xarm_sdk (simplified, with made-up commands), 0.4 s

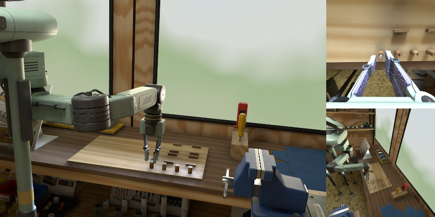R 519 -316 60, 0 0 -100, 30 -95 0, 23. Base. Camera -422 -911 529, 84 49 -24, 52 -86 4
arm.set_servo_cartesian([518.8, -316.0, 60.0, -179.8, 0.0, 17.6])
arm.set_gripper_position(162)
base.move(0.0, 0.0, 0.0)

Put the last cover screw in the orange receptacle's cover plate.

arm.set_servo_cartesian([518.6, -315.9, 60.6, -179.9, 0.0, 17.5])
arm.set_gripper_position(0)
base.move(-0.1, 0.1, 0.0)
